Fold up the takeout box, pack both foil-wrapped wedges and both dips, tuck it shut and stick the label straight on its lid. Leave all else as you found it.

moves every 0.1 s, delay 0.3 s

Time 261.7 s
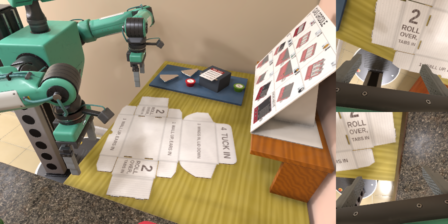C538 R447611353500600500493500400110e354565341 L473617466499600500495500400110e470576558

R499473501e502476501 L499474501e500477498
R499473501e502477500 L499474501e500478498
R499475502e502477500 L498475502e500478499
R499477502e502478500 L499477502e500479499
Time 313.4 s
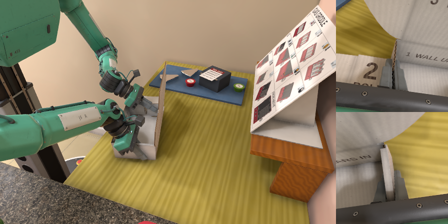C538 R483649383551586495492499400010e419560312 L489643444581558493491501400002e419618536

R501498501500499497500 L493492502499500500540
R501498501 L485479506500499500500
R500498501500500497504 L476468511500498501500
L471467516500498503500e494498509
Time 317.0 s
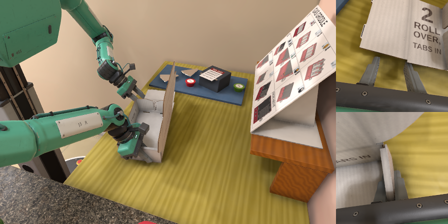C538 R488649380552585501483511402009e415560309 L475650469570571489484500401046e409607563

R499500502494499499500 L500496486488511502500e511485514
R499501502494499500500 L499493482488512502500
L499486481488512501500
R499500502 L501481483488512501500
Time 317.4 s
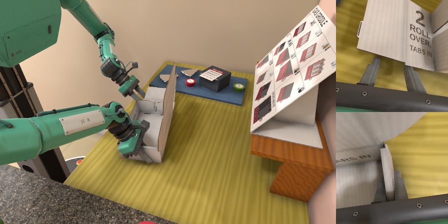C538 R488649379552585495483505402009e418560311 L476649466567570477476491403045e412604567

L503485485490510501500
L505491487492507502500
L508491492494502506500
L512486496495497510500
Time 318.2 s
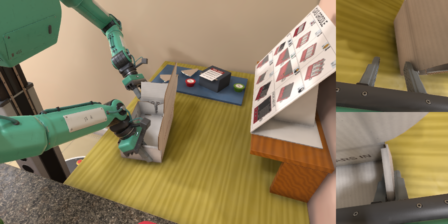C538 R488649380551586492482501402010e419560312 L480640456553566446460463416046e422594572

L507484487496493512500
L504491480497494511500
L504499476499496507500e516513475
L504505476
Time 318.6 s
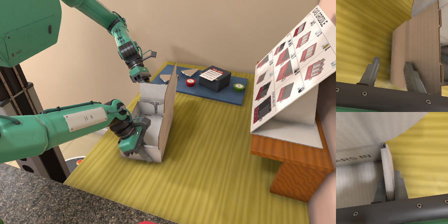C538 R488649380551586492483501402009e419560312 L486632455546572448476453415046e429592571

L505510478502500501500
L506513480504501501500
L506512484510501500500
L507509489516501499500
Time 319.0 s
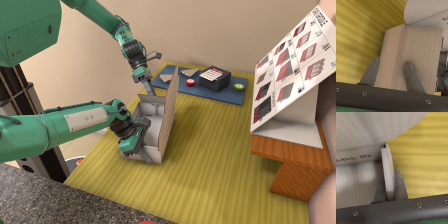C538 R488649379550586491481501402010e419560312 L488631446541575449487449415045e435597562

L507508493519500497500
L508508496520499495500
L508509498519499493500
L507509499517499492500
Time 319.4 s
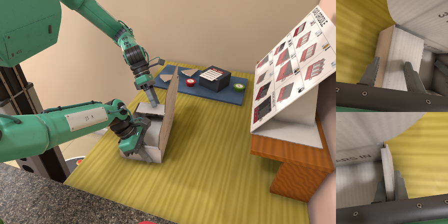C538 R488649379550586490482500402010e420560313 L491635440540582458486461409046e442601550

L504506500511499495500
hold
hold
hold
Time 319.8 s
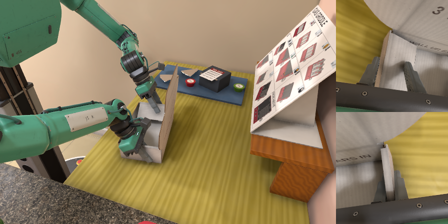C538 R488649379550586490482500402010e420560313 L494639438547586481485487402046e448603538

L505507502506501497500
L511514503511502494500
L511517503511501495500
L508516504508500497500e506499491
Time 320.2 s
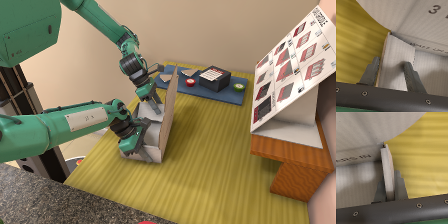C538 R488649380551586491482500402010e420560313 L495639438548586485485491402046e449603536

L505514505507500499500
L503511506505500499500
L501506504503500499500
hold
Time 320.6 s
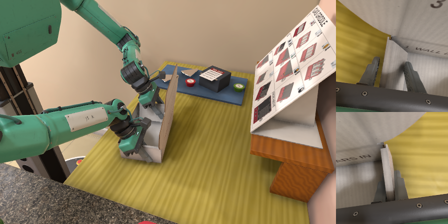C538 R488649380550586491482500402009e420560313 L499645439553584496483506402046e451603532

hold
L500498503500500500463
L500497505
L501497505
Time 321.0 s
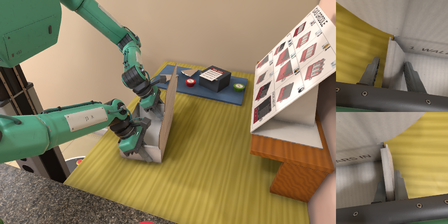C538 R488649380551586491483500401009e420560312 L500648440554584500483511402046e451603531

hold
hold
L501500501502499499496
hold
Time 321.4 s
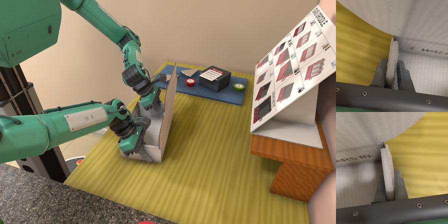C538 R488649380551586491483500401010e420560312 L500647441554584498482509402012e451602533

L500500502
hold
hold
L501504501500499500500
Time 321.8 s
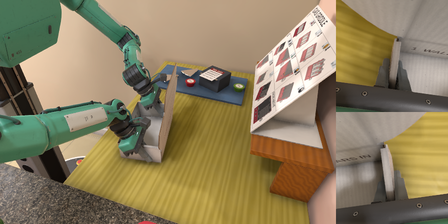C538 R488649380551586492483500401009e420560312 L500647441554584497482508402011e451602534

L501509501496499501500
L500512501496499501500
L499514501498499500500
L499517502499499500500
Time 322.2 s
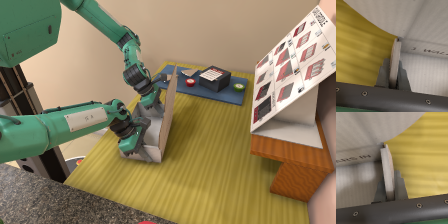C538 R488649380550586491483500402009e420560312 L500648441553585494482504402010e450603534

L499518502500500500503
L499518502500500500497
L500517502500500499496
L501515502500500497497
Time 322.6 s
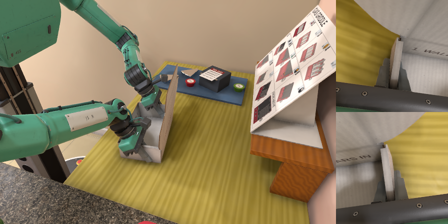C538 R488649380550586491482500402009e420560313 L500650441552585491483500401010e449603536

hold
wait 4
R501499500500498497521 L500507502499500497540
R500497500 L500499502499500498540
R496488500500499499500 L496486503500500499540e503496503
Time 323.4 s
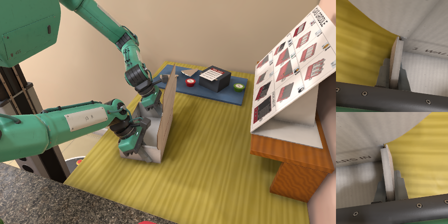C538 R487649380550586491482500402009e420560313 L500650441551586491482500402009e449603535

R491476501500500502500 L491471503500500500540e507492504
R486461503501500504500e500475491 L485456503500500503540e510490502
R481455501502500506500e497470488 L482451507500500506523e511489502
R478457493504499509500e488468482 L487461522501499508500e507486513
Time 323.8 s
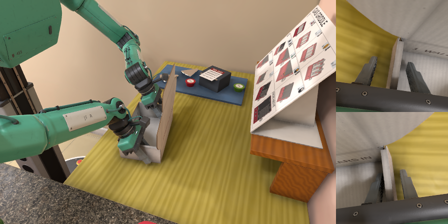C538 R487646380550586491483500402030e419559312 L499647442550586492483501402066e449603536

R477462482507499511500e477468476 L495475539502498509500e501483528
R477467473508497512500 L501489551502497510500e495482539
R478471469508492511500 L503496556501497511500e490481543
R485476470503483504500 L504499558501496511500e488478544
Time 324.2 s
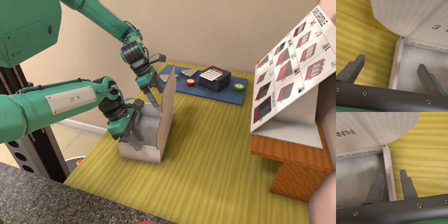C538 R479628378541591495483502401030e417548306 L494630448541591493484500401099e453598539

R494481475497475497500 L504500557501496510500
R500485481493471493500 L505501558501497510500
R504488486491471490500 L505501557501497510500
R505490489491471489500 L505500557502496510500
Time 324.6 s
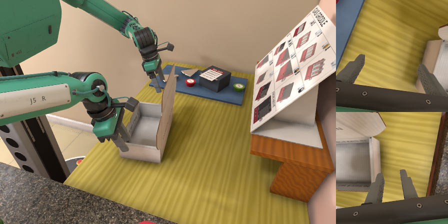C538 R472617366531595508501508400030e401536294 L495628471527596496489499401099e449590557

R505491490491472489500 L505500556502496510500
R506491490491473488500e487492495 L504500556501497510500
R506492490491473488500 L504501553501497509500
R506492490491473489500 L503506540501497507500
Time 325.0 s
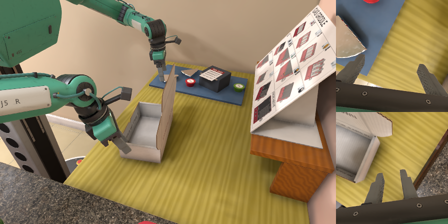C538 R474612360540591512542493410030e392532290 L497628496513599499494500400099e442578574

R505492491492474489500 L501512523
R504493492493478491500 L500510510501500502500
R503495494495484493500
hold
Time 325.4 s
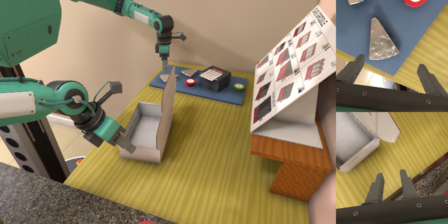C538 R477609356549585518571473435030e386529288 L499630515501600500499500400099e436568584

R499499499499498499500
hold
hold
hold
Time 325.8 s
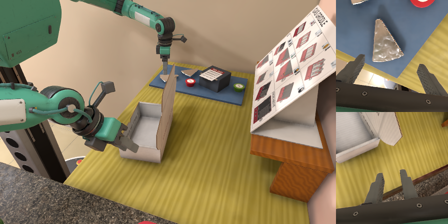C538 R478607354552582523579463451030e382527287 L499632517500600500498500400099e436568584

hold
hold
R498500500
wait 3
L501511503500499499492
L502523506
L501529506500499500500
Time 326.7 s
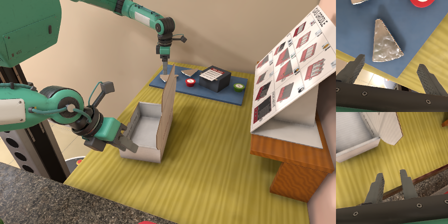C538 R478607354552582523579463451030e382527287 L499632517500600501498501400099e436568584

L500528503
L500526501
L499522500
L499512500
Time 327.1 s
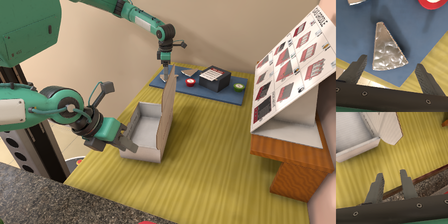C538 R478607354552582523579463451030e382527287 L500641518500600501500501400091e435571583

hold
L499499500
hold
hold
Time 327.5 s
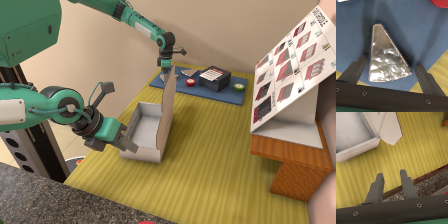C538 R478607354552582523579463451030e382527287 L500649519500600501500501400091e434574581

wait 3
L499498501
hold
L499499500
hold
L499499500500500500497
hold
L499499500500500500497
hold
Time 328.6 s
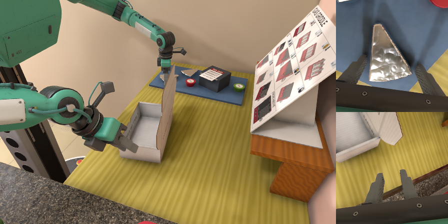C538 R478607354552582523579463451030e382527287 L500649519500600501500501400091e434574581

L499499500500500500497
hold
L499499500500500500497
hold
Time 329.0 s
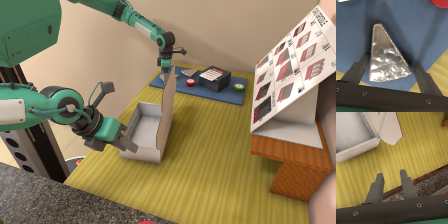C538 R478607354552582523579463451030e382527287 L500649519500600501500501400085e434574581

L499500500500500500497
hold
hold
hold
L499498500500500500497
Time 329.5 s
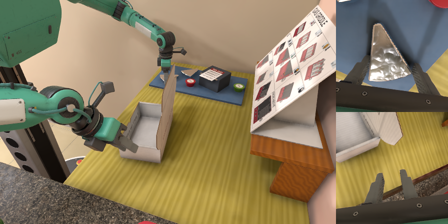C538 R478607353552582523579463451030e382527287 L500649519500600501500501400078e434574581

L499495500
L499484501
L499471501e504486506
L499457499
L498451494500502500500
L494463478500506500500
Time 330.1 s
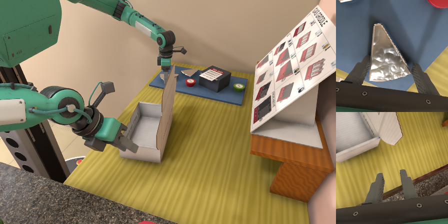C538 R478607354552582523579463451030e382527287 L499646519500600501500501400077e434573582

L490481460500511500500
L488492448500514500500
L488496445500515500500
L487498445500515500500
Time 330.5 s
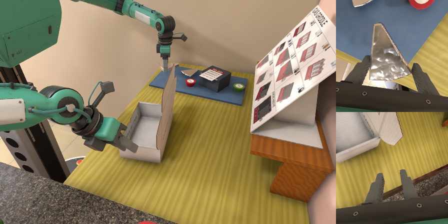C538 R478607354552582523579463451030e382528287 L499629515500600501496501400077e437568584

L486498445500515500500
L487498446500515499500
L487498445499515500500
L488498447499515500500
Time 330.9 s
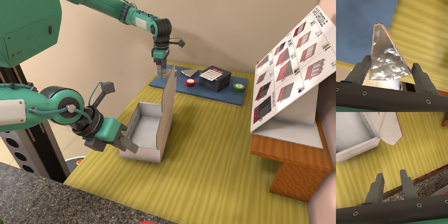C538 R478607353552582523579463451030e382528287 L494627492500600501475500403077e446578571

L488499446500515500500
L489499446500515500500
L490499445500515500500
L492499446500515499500
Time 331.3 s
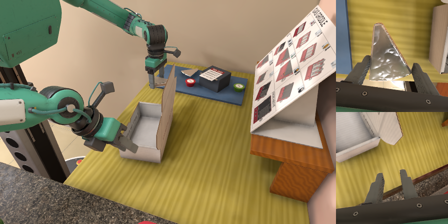C538 R478607353552582523579463451030e382528287 L490627469500600500454500411077e455586554

L491499445499515499500
L491499447499514500500e514499451
L491499447500514500500
L491499446500515500500
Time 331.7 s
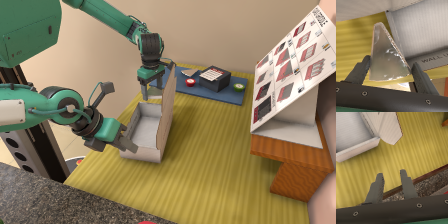C538 R478607353552582523579463451030e382528287 L486627445500600501436501424077e463591533

L491500446499515500500
L492499446499515500500
L492500449499514499500
L493503461499511499500
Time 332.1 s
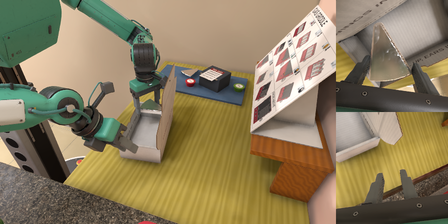C538 R478607353552582523579463451030e382527287 L483627422500600501421500439077e468590511

L495506475499507500500
L498504490500503500500
hold
hold
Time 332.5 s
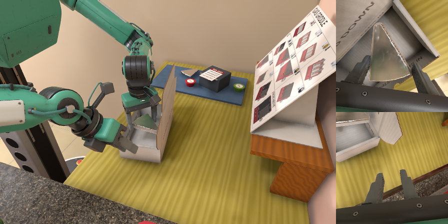C538 R478607353552582523579463451030e382527287 L480628401500600500410500456077e469588492

L499499501
L499501501
L499510500
L500521500500499500500
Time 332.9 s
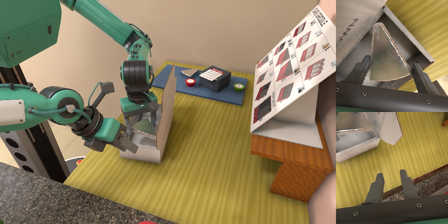C538 R478607353552582523579463451030e382527287 L480630398500600500409500458077e469588489

L500531501
L500534501
L499529501
L499520501
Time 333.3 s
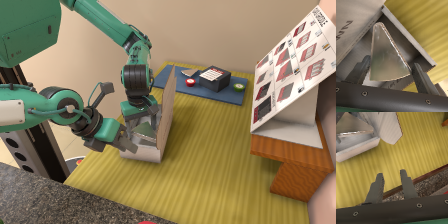C538 R478607353552582523579463451030e382527287 L480634397500600500409500458077e468589489

L499515501
L499513501
L499507501
L500502501
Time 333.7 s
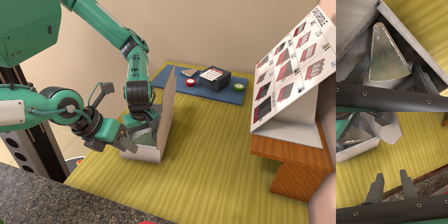C538 R478607353552582523579463451030e382527287 L480647397500600500409500458077e465593489

hold
hold
hold
hold
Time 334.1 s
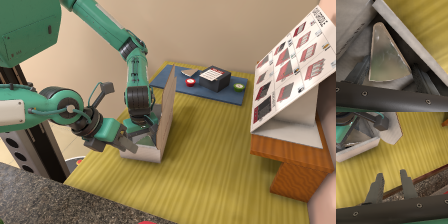C538 R478607353552582523579463451030e382527287 L480651397500600500409500458077e463595489

hold
L499498502
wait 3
L500499501500500500508
hold
L499499501
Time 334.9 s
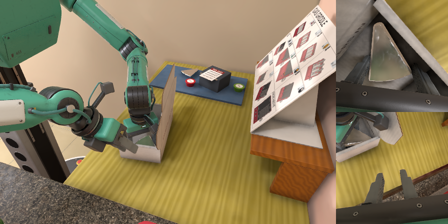C538 R478607353552582523579463451030e382527287 L480651397500600500409500458077e464595489

hold
L499492502
L499480502e507492501
L500466502e511487500
L499455501
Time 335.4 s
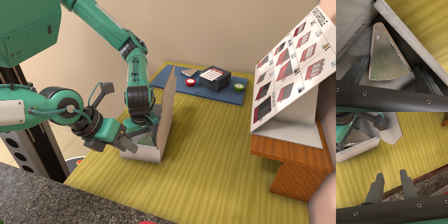C538 R478607353552582523579463451030e382527287 L480651397500600500409500458085e464595489

L500456509500497500500
L502463524500491499500
L505476539500484499500
L506489549499480499500
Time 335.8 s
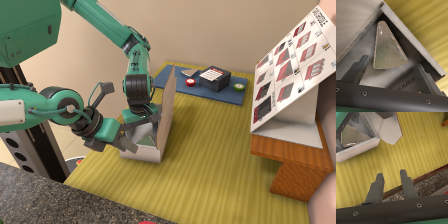C538 R478607353552582523579463451030e382527287 L480638397500600500409500457085e467590489

L507498554500479498500e501500549
L507500556500478498500e503493552
L507499554500477499500e499495550
L506500553500478499500
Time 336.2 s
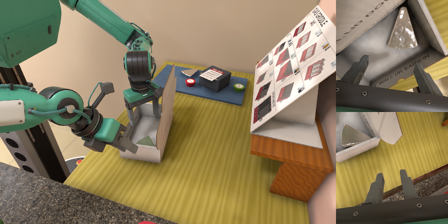C538 R478607353552582523579463451030e382527287 L482627411502600500420501440085e469590502

L507499555500478499500
L507499555500477498500
L508499554500477498500
L510500555500477499500
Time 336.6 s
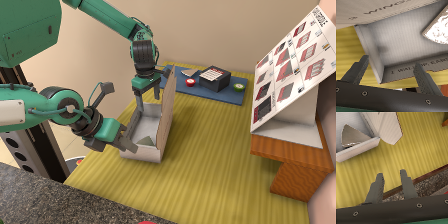C538 R478607353552582523579463451030e382528287 L485627434505600501444503418085e467589523

L514500553500478499500
L518500551500478498500
L522499550500477498500e487487534
L525500548500477499500e489486530
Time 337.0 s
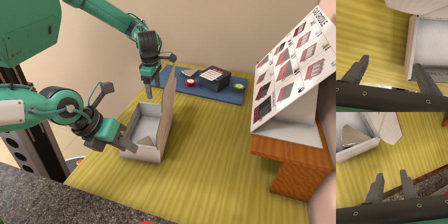C538 R478607353552582523579463451030e382527287 L488627457507600502474504403085e460589543

L527500546500478498500
L527500546500478498500
L528500547500477498500
L527500547500478498500
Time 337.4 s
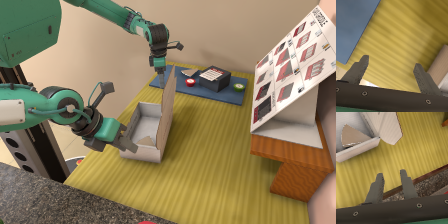C538 R478607353552582523579463451030e382528287 L497627478508600505508504400085e453584559

L527500546500478498500
L528500547500478498500
L527500546500478498500
L527499546500478498500e498491507
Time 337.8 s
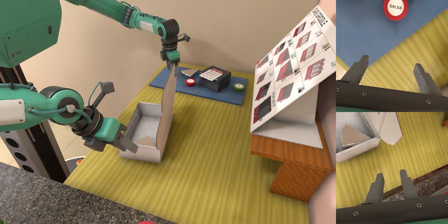C538 R478607353552582523579463451030e382528287 L509627498509599507539503408085e448579568

L527499545500478498500e500491505
L527499545500478498500
L522504537500482499500
L514510524501489499500
